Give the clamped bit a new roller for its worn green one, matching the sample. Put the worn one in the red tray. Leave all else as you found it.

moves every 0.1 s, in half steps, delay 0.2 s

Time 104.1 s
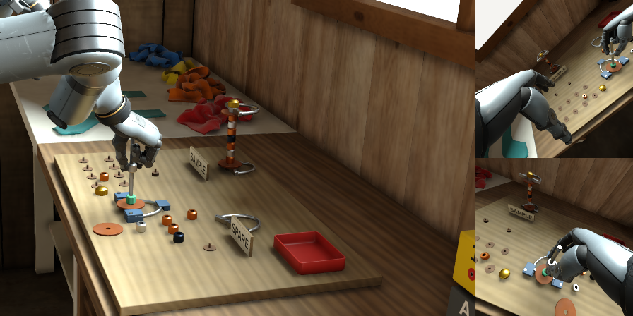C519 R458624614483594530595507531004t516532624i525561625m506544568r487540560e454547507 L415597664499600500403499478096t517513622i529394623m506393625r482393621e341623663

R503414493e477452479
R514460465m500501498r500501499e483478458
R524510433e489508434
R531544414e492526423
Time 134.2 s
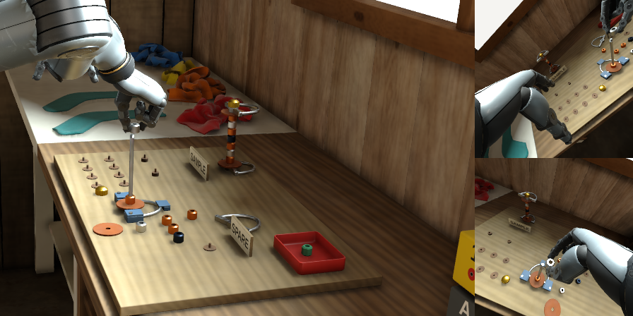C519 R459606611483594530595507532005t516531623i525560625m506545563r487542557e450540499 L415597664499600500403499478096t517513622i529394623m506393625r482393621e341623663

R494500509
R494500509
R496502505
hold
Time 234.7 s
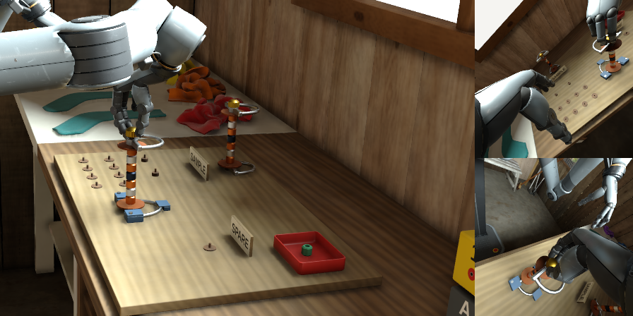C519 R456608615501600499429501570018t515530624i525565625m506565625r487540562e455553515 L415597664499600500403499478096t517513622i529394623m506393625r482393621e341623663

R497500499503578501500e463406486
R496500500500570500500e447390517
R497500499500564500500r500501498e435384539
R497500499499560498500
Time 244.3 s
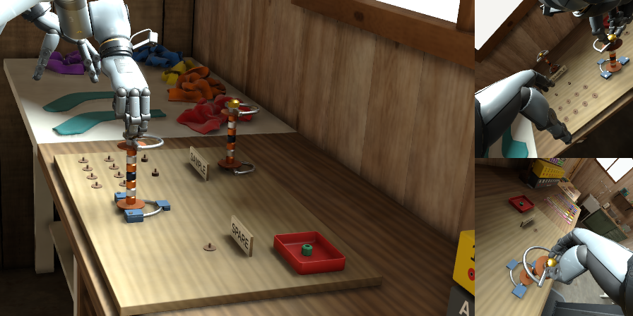C519 R456608616500600500544500410019t517529623i525564625m506564625r487542557e429530556 L415597664499600500403499478096t517513622i529394623m506393625r482393621e341623663

R497494499503428501500t500498500i500502500m500503500e502460458
R497494499503406501500t500497500i500502500m500503500
R497496499500394500500i500502500
R499498498500392500500t500499500e522468418
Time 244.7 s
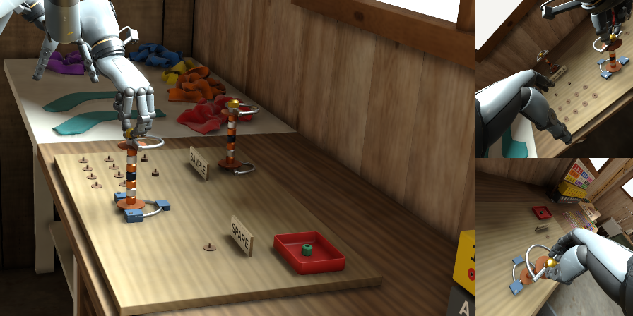C519 R456608616500600500570500429023t517528623i525567625m506566625r487542557e430525551 L415598664499600500403499478096t517513622i529394623m506393625r482393621e341623663

R499500498501392502500m500501500r500499502
R498500497501392502500r500499505e531492403
R500502496503392501500t500499500r500499505
R500502496504392502500r500499506e530516405
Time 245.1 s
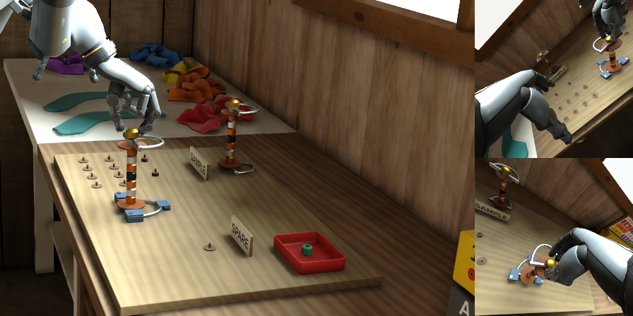C519 R456607616500600499600500501027t517525623i525569625m506568625r487542558e435518534 L415597664499600500403499478096t517513622i529394623m506393625r482393621e341623663

R500502496502394503500r500499505
R501502497501398502500e513514442
R503502498501414502500e499498472
R504500500503432501500
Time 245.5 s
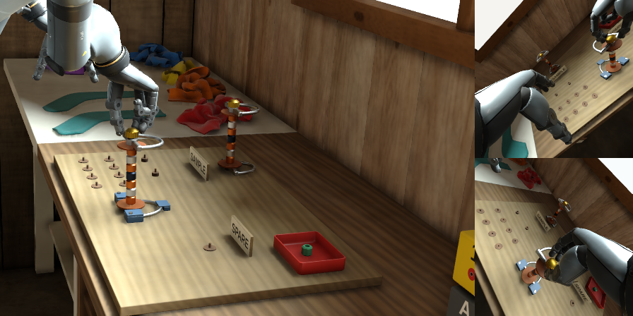C519 R455607615500600499560501580028t517525623i525569625m506569625r487540565e441520514 L415597664499600500403499478096t517513622i529394623m506393625r482393621e341623663

R503498501502442499500e516524485
R503500501502442499500e542566473
R503500498500434500500e556604469
R505502497500430500500e555620482
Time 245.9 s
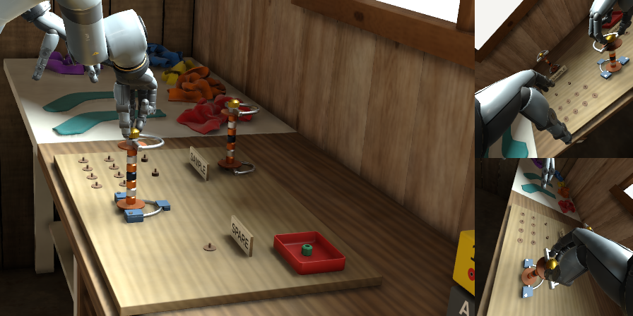C519 R456607615500600500513500599028t517525623i525569625m506569625r487540566e442523509 L414597664499600500403499478096t517513622i529394623m506393625r482393621e341623663

R505500497500422500500e546622502
R504500500500408500500
R503500501500398500500
R500498504500392500500
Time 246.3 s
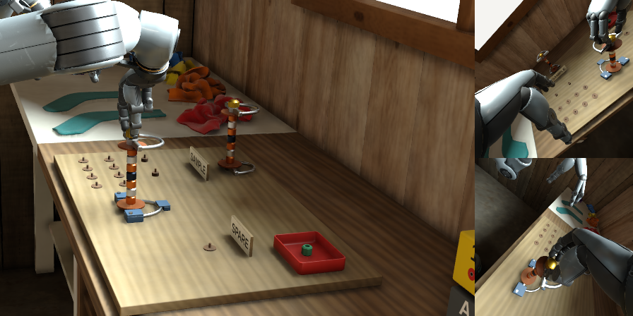C519 R457607614500600500459500591028t517525623i525569625m506569625r487540566e453546506 L415597664499600500403499478096t517513622i529394623m506393625r482393621e341623663

R502500503500390500500
R502504503499390498500e482516618
R502504503499396498500e470498613
R499500503499414498500
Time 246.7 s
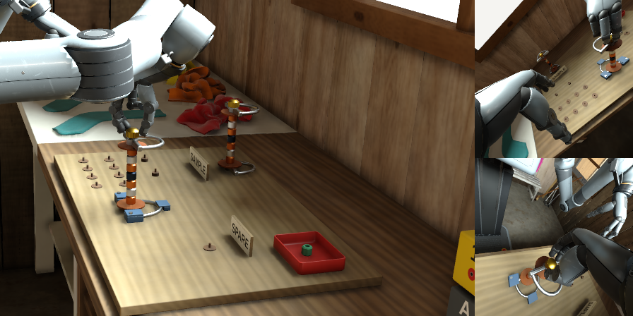C519 R457608615499600501406499534028t517525623i526569625m506569625r487540566e455560523 L415597664499600500403499478096t517513622i529394623m506393625r482393621e341623663

R498500501498440497500
R500500500498470497500
R502500499498490497500
hold
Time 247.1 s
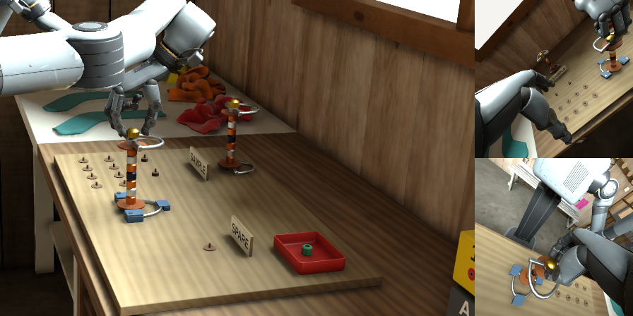C519 R457608615499600501402499479028t517525623i526569625m506569625r487540566e450561541 L414597664499600500403499478096t517513622i529394623m506393625r482393621e341623663

hold
R498500501500504500500t500504500i500495500m500496500
R500500500500506500500t500505500i499494500m500494500
R502500499500510500500i499493500
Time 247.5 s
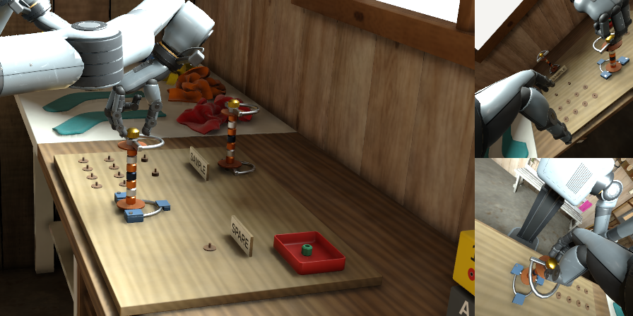C519 R457608615500600500403500477028t517525623i526569625m506569625r487540566e449561543 L415597664499600500403499478096t517513622i529394623m506393625r482393621e341623663

R502500499500516500500t500504500i500499499m500500499
R502500499500532500500t500502500i500496499m500498499e512492471
R502500499499550498500t501506498i500494498m500495498r500500499
R499500498499576498500t501510497i499491498m500492498r500500497
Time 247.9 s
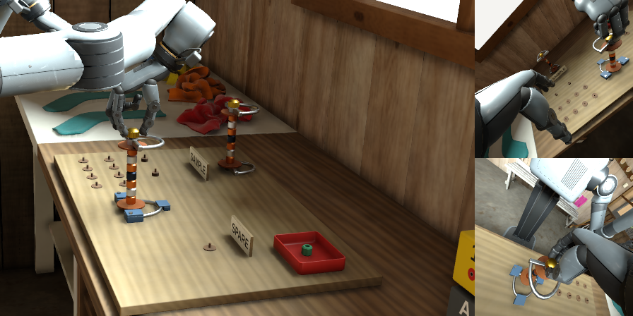C519 R457608615500600500401500485021t517528624i525565625m506566625r487540566e450561541 L414597664499600500403499478096t517513622i529394623m506393625r482393621e341623663

R498500497500596500500t501512497e523484398
R498500497503606501500r500500497
R499500498502608499500r500500497e504460394
R497500499500606500500t502511497
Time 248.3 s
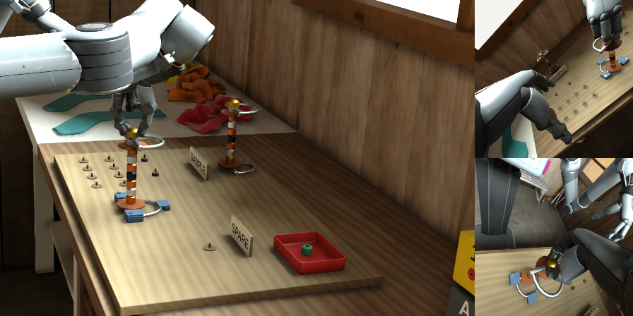C519 R457608615501600499411501546018t516529623i525563625m506564625r487540564e455558526 L415597664499600500403499478096t517513622i529394623m506393625r482393621e341623663

R497500499501602502500r500500497e484434432
R497500499503590501500e473416458
R496500500502578499500r500501497e460392492
R496500500500572500500e441372523
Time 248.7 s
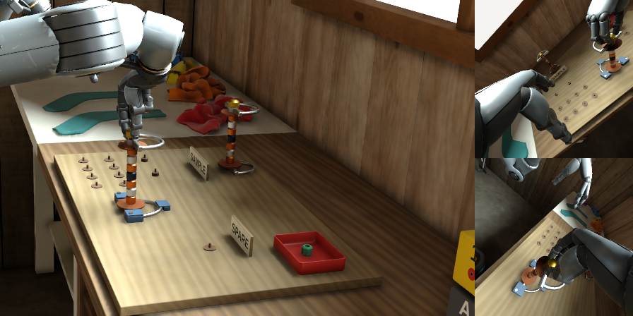C519 R456608615500600499460501592018t516530623i525563625m506564625r487540561e454548507 L415597664499600500403499478096t517513622i529394623m506393625r482393621e341623663

R499500498500566500500e435382536
R499500498500560500500r500501499e438408541
R499500498500558500500
R499500498499562498500
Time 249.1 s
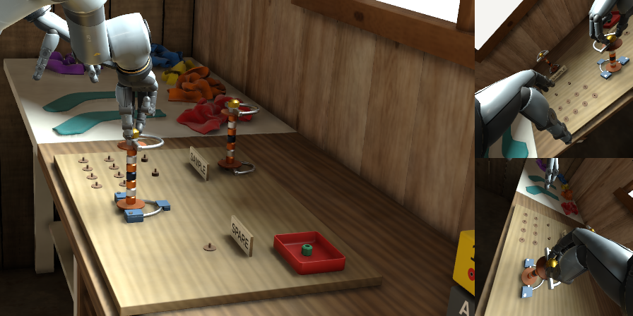C519 R456608615500600500519501598018t516530623i525563625m506564625r487541558e443524510 L415597664499600500403499478096t517513622i529394623m506393625r482393621e341623663

R500500500499578498500r500501499e492490524
R500500500500596500500
R501500502500606500500e474482571
R499498503499608498500
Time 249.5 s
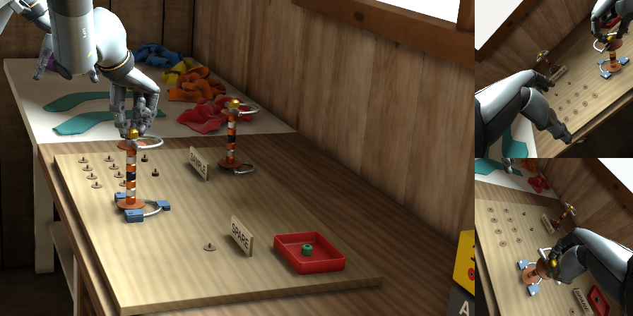C519 R456608615500600500566500575018t517530623i525563625m506564625r486542557e437516516 L415597664499600500403499478096t517513622i529394623m506393625r482393621e341623663

R499498503497608499500e463492594
R501498502497608499500
R500498500497608499500
R500498500497608499500e475530584
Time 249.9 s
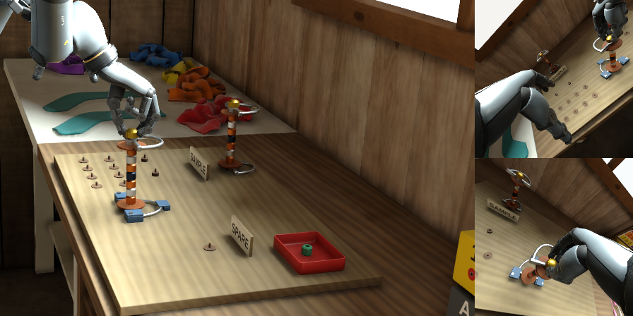C519 R456608616500600501599500515018t517529623i525563625m506564625r486543556e431514532 L415597664499600500403499478096t517513622i529394623m506393625r482393621e341623663

R500500500497608499500
R497500499500602500500
R497500499500584500500t503512497
R499500498498562501500e494532535
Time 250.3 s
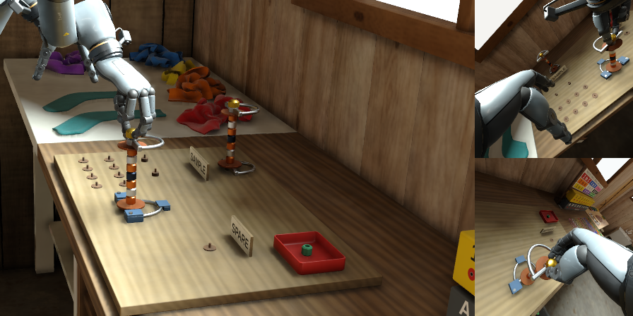C519 R457608616500600500579500439018t517529623i525563625m506564625r486543556e426520550 L415597664499600500403499478096t517513622i529394623m506393625r482393621e341623663

R499500498498532501500
hold
hold
R500500500500500500500
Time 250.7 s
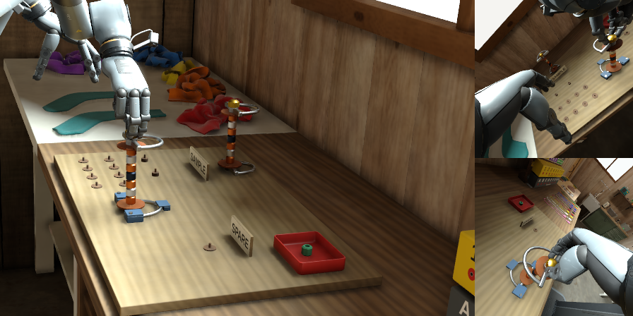C519 R456608616500600500542500409018t518529623i525563625m506564625r486543556e425527558 L415597664499600500403499478096t517513622i529394623m506393625r482393621e341623663

hold
hold
R500498500500496500500t501508498i500496499m500496499
R500498500500490500500t500502500i500499500m500499500
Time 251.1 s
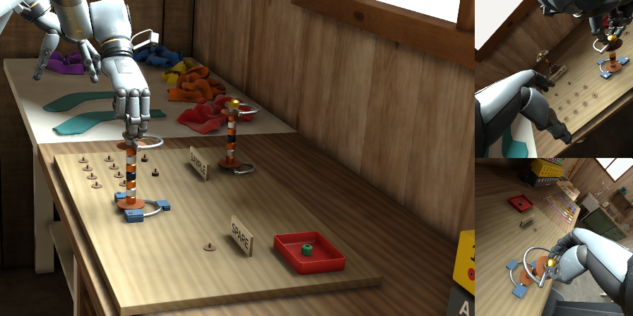C519 R456609616500600500542500409018t518529623i525563625m506564625r486543556e425527558 L415597664499600500403499478096t517513622i529394623m506393625r482393621e341623663

R498498501500476500500t500499500i500501500m500501500
R497496499501456502500t500499500i500501500m500501500
R497496499503428501500t500498500i500501500m500502500
R497494499502406499500t500497500i500501500m500502500e503450441
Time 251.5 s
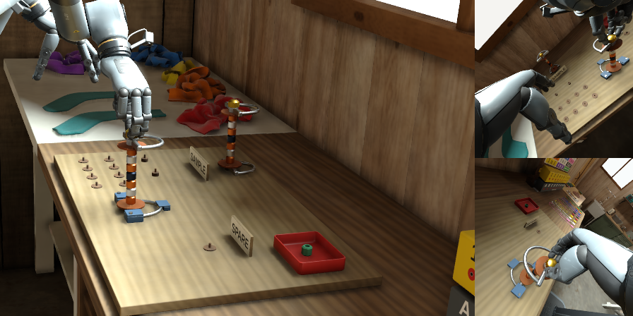C519 R456608616500600500554500416021t518528624i525565625m506565625r486543556e425526557 L415597664499600500403499478096t517513622i529394623m506393625r482393621e341623663

R497494499500394500500t500496499i500503499m500504499
R497498499501392502500t500498500e517462418
R499500498501392502500m500502500
R500500496503390501500i500502500r500499503e530486405
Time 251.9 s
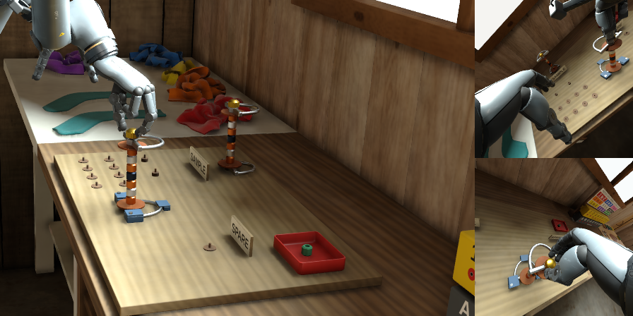C519 R456607616500600499596500471027t518525623i525568625m506568625r486543556e427517545 L414597664499600500403499478096t517513622i529394623m506393625r482393621e341623663

R500502496503392501500t499500500i500501500r500499505
R498502497501394502500r500499505e535514409
R500502496501394502500i500499500r500499506
R502502496502398503500r500499505e519512443
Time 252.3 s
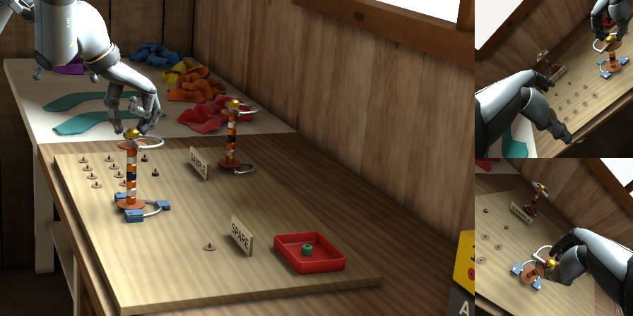C519 R456607616500600499587500550029t517525624i526570625m506570625r487542560e433514526 L415597664499600500403499478096t517513622i529394623m506393625r482393621e341623663

R503502498502416503500m500499499e496492482
R506498501503436501500e500500493
R501498502502446499500e532538475
R503500501502446499500e558578457
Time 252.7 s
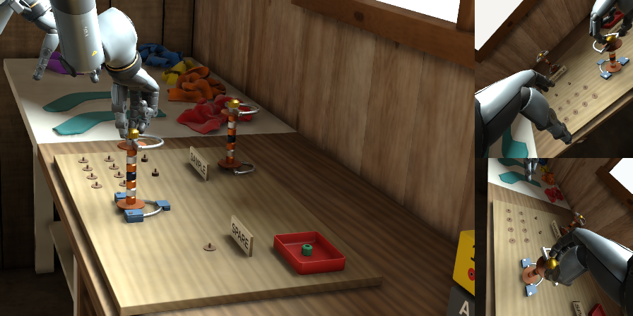C519 R456608615500600499535501594028t517525623i526569625m506569625r487540566e436515515 L415597664499600500403499478096t517513622i529394623m506393625r482393621e341623663

R505502497500438500500e568610455
R507502496500430500500r500500501e565628468
R505500497500422500500e553628490
R504498500500410500500e538616523
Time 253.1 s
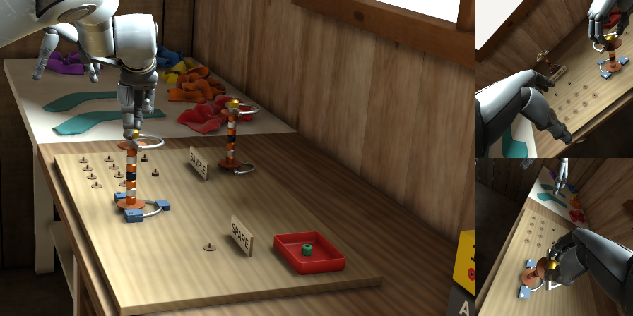C519 R456608615500600500492500600028t517525623i526569625m506569624r487541566e447530507 L415597664499600500403499478096t517513622i529394623m506393625r482393621e341623663

R501498502500398500500
R502500503500392500500
R502500503500390500500e498540605
R502502503500390500500
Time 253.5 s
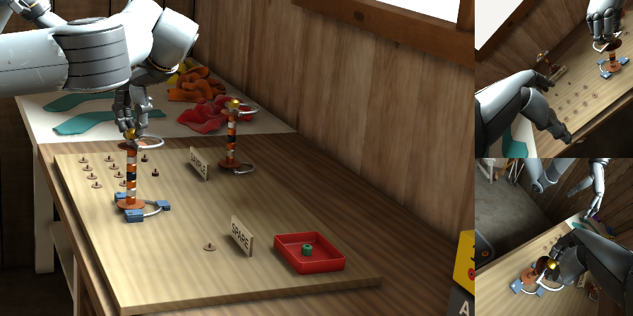C519 R457607615500600500430500571028t517525623i526569625m506569624r487541567e455554511 L415597664499600500403499478096t517513622i529394623m506393625r482393621e341623663

R502502503499394498500e473502619
R499504503498412497500
R499502503498432497500
R501500502499462498500
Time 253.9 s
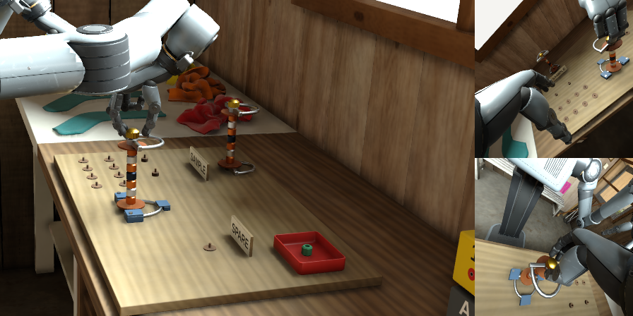C519 R457608615499600501400499501028t517525623i526569625m506569624r487541567e453560534 L415597664499600500403499478096t517513622i529394623m506393625r482393621e341623663

hold
hold
hold
R498500501499502498500t500503500i500498500m500498500
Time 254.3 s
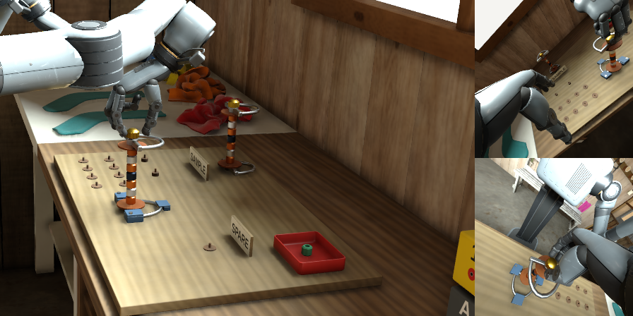C519 R457608615499600500403499478028t517525623i526569625m506569624r487541567e449561543 L415597664499600500403499478096t517513622i529394623m506393625r482393621e341623663

R498500501499506498500t500505500i500495500m500496500
R499500498499510498500
R501500497500516500500t500504500i500501500m500496500e505492482
R502500499500532500500t500499500i500499500m500501500
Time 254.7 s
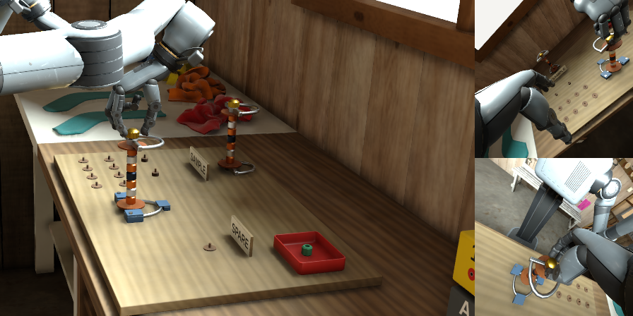C519 R457608615500600500402500481023t517528623i525567625m506567624r487541567e449560543 L415597664499600500403499478096t517513622i529394623m506393625r482393621e341623663

R500500500500550500500t501505499i500497499m500498499r500500499
R499502498500576500500t501509497i499493498m500495498r500500497e524494419
R498500497502596499500t501512497i499493498m500494498
R498500497502604499500r500500497e516470393
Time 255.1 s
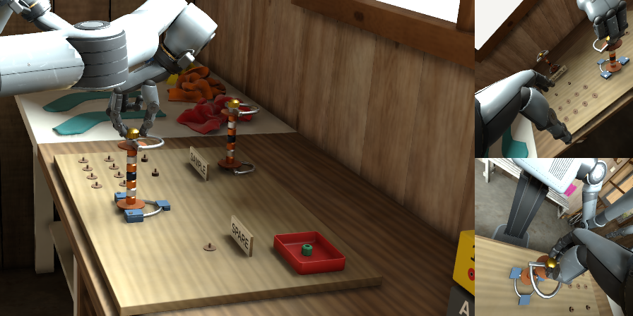C519 R457608615500600499401501510020t517529623i525566625m506566624r487541566e452559536 L415597664499600500403499478096t517513622i529394623m506393625r482393621e341623663

R496500498500606500500i499493498r500500497
R496500498500604500500e492446413
R494500499503600501500r500500497
R496500500503590501500t503511497e472414459
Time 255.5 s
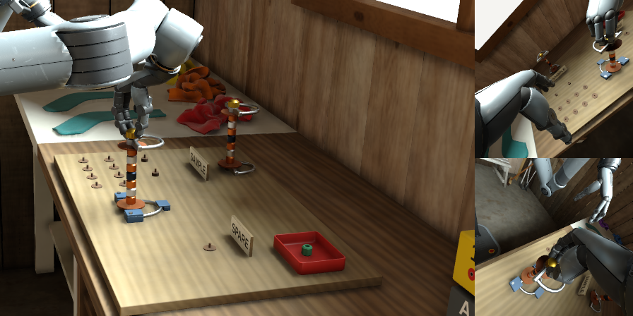C519 R457609615501600499436501577018t516531623i525565624m506565624r487541562e455554515 L415597664499600500403499478096t517513622i529394623m506393625r482393621e341623663

R496500500500578500500r500500497e461396491
R496500500500572500500e445378521
R497500502500566500500e430378542
R497500499499560498500r500501498e442414539
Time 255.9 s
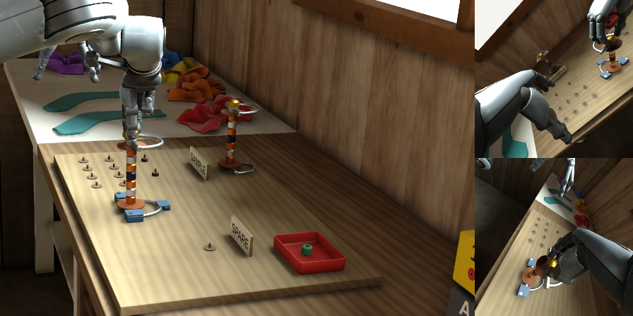C519 R456609615500600499489501599018t516530623i525565624m506565624r487541559e450536506 L415597664499600500403499478096t517513622i529394623m506393625r482393621e341623663

R499500498499556498500
R500500500499560498500
R500500500499576498500r500502499
R499500503499594498500e489490547
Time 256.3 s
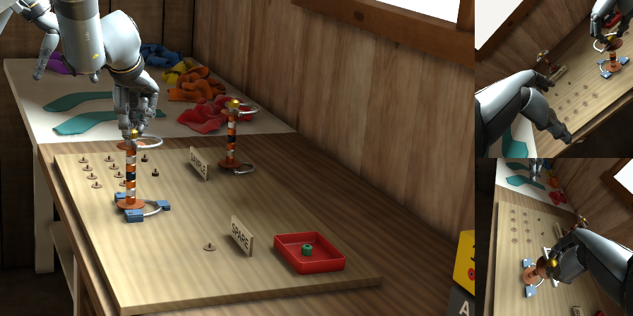C519 R456609615499600500540501592018t516531623i525565624m506565624r487542557e439518513 L415597664499600500403499478096t517513622i529394623m506393625r482393621e341623663

R500498504499604498500
R501498506498606497500e467482587
R502498503498606497500
R502498503496608498500e464502596
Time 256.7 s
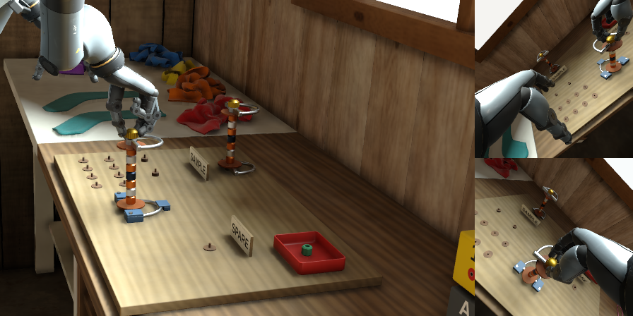C519 R456609615498600501585501553018t516531623i525565624m506565624r486543556e437516521 L415597664499600500403499478096t517513622i529394623m506393625r482393621e341623663

R501498502496608498500
R501498502496606498500
R501498502497606499500e479538579
R502498499497604499500
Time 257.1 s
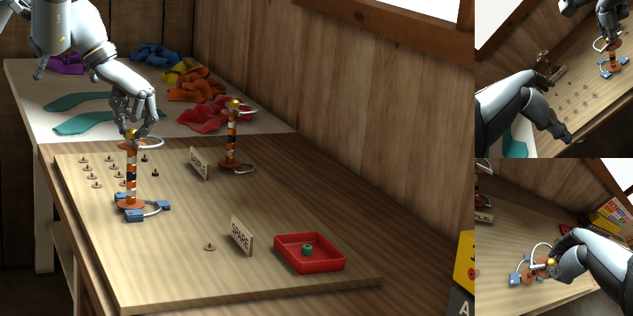C519 R456609616499600501597501477018t517531623i525565624m506565624r486543556e430517541 L415597664499600500403499478096t517513622i529394623m506393625r482393621e341623663

R500500500497588499500
R500500500497566499500
R499498498500534500500
R499500498500510500500t502509498i500494499m500496499
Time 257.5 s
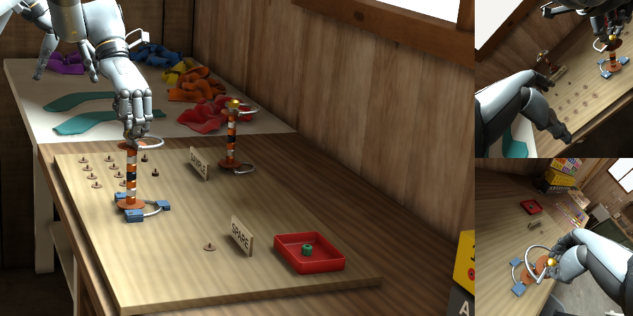C519 R456609616500600501551501414018t517531623i525565624m506565624r486543556e427526555 L415597664499600500403499478096t517513622i529394623m506393625r482393621e341623663

Rt502507498i500495499m500497499
hold
Rt501505498i500496499m500498499
R500498500500496500500t500502500i500499500m500499500
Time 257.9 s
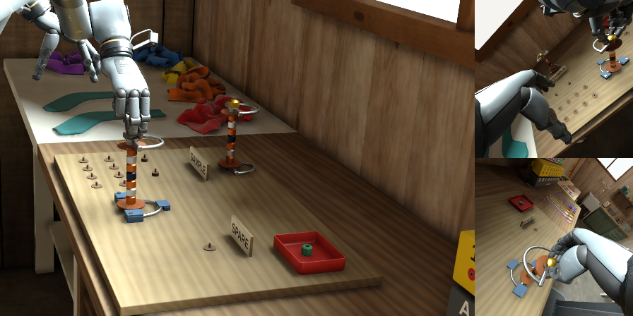C519 R456609616500600501542501409018t517530623i525565624m506565624r486543556e427528557 L415597664499600500403499478096t517513622i529394623m506393625r482393621e341623663

R500498500500490500500t499500500i500501500m500501500
R499498498500476500500t500499500i500501500m500502500
R499496498500458500500t500499500i500502500m500502500e497472481
R499494498500430500500t500498500i500502500m500503500
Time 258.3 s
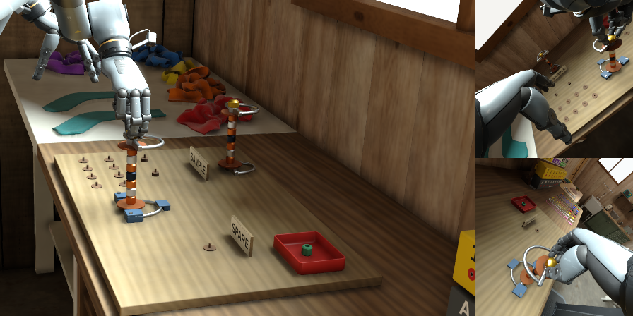C519 R456609616500600500548500412021t517529623i525566625m506565624r486543556e427528557 L415597664499600500403499478096t517513622i529394623m506393625r482393621e341623663

R497494499501404502500t500498500i500502500
R497496499501392502500i500501500m500501500e513456426
R499498498503392501500t500498500r500498504
R498500497503392501500r500499505e525474411
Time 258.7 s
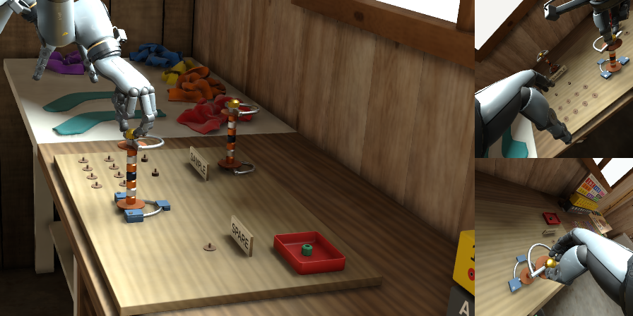C519 R456608616500600500588500453025t517527623i525568625m506568624r486543556e428520548 L415597664499600500403499478096t517513622i529394623m506393625r482393621e341623663

R498500497501392502500m500501500r500499505
R498502497501392502500r500499506e533502406
R500502496503392501500t500499500r500499505
R500502496503394501500r500499504e530520420
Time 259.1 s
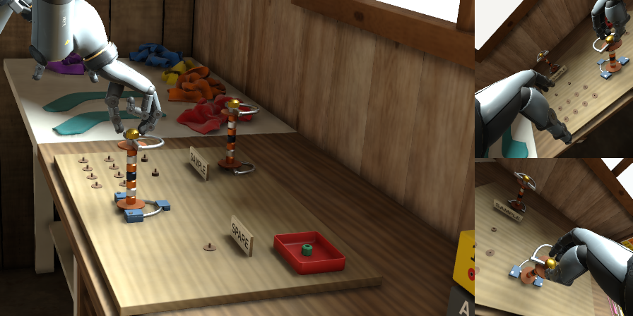C519 R456607616500600499595501531027t517525623i525568625m506569624r487542561e433515530 L415597664499600500403499478096t517513622i529394623m506393625r482393621e341623663

R501502497501398502500
R502502499501414502500e496496479
R504500500501434502500
R503498501503444501500e523528481
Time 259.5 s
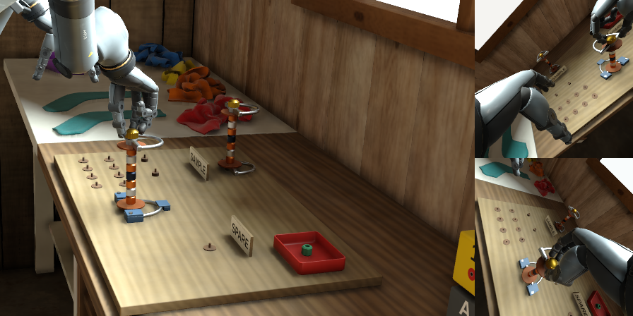C519 R456608615500600499546501589028t517525623i525569625m506569624r487541566e439518514 L415597664499600500403499478096t517513622i529394623m506393625r482393621e341623663

R501498502502444499500e556576458
R505500497500436500500r500500501e570614454
R508500495500430500500
R507500496500424500500
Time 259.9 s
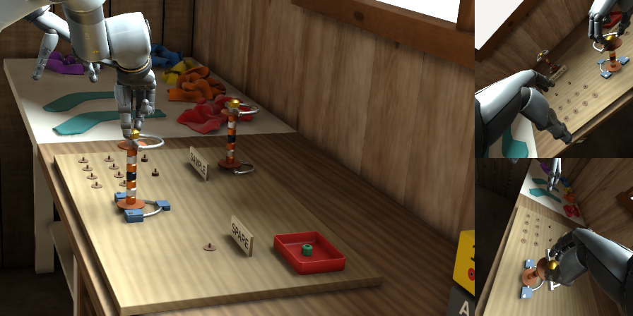C519 R455608616500600500509500600028t517525623i525569625m506569624r487541566e443524510 L414597664499600500403499478096t517513622i529394623m506393625r482393621e341623663

R501500502500410500500
R499500503500400500500
R502500503500394500500e513562584
R506502501500392500500
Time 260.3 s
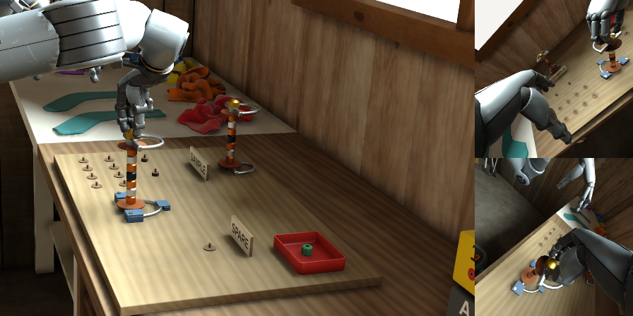C519 R456608615500600500445500583028t517525623i525569625m506569624r487541567e453546509 L415597664499600500403499478096t517513622i529394623m506393625r482393621e341623663

R503502501500390500500e488532612
R501504502499394498500
R499502503498412497500
R499504503496432498500
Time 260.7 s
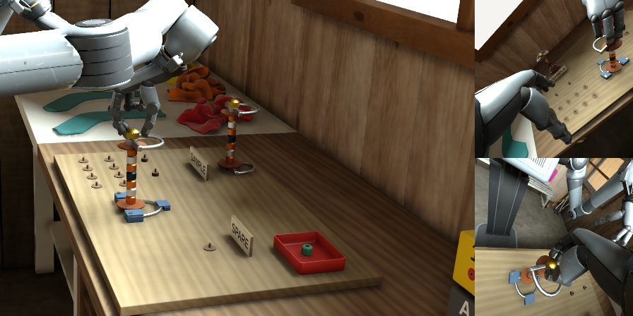C519 R457608615499600501402499519028t517525623i525569625m506569624r487541567e454557528 L415597664499600500403499478096t517513622i529394623m506393625r482393621e341623663

R501502502498462497500
R502500499
hold
hold
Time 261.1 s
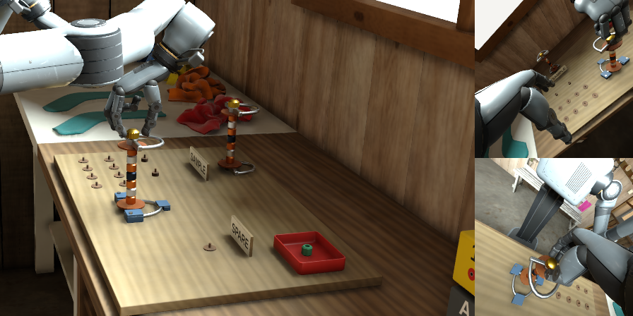C519 R457609615500600500403500477028t517525623i525569625m506569624r487541567e449560543 L415597664499600500403499478096t517513622i529394623m506393625r482393621e341623663

R500500500500504500500t500502500i500497500m500498500
R500500500500506500500t500504500i500495500m500496500e502494496
R500500500500510500500i500495500e503490493
R500500500500516500500t500504500i500499499m500501500
